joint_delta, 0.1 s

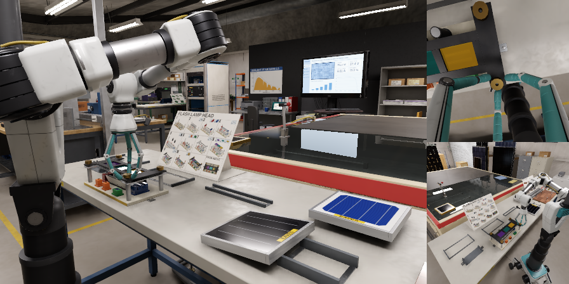R joints 108 -6 -101 112 -79 73 40, 222 166 100, 0 0 -100, -26 -96 0, 33, tips 0 -23 199, 19 11 199, -20 11 200. Torso joints 378. Base. Camera 181 -804 374, 33 93 -18, 94 -34 -2

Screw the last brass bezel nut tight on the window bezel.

R478505517501486524135499t500501500i500500500m500499500 T499
